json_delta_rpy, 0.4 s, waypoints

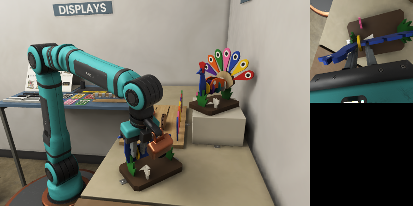R 414 -461 959, -9 24 -97, 95 32 0, 22. Camera 332 -1068 1351, 22 91 -35, 97 -24 -4

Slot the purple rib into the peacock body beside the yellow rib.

{"arm": {"position": {"x": 12.8, "y": -8.7, "z": 112.1}, "rotation": {"roll": -0.7, "pitch": -0.9, "yaw": 3.9}}}
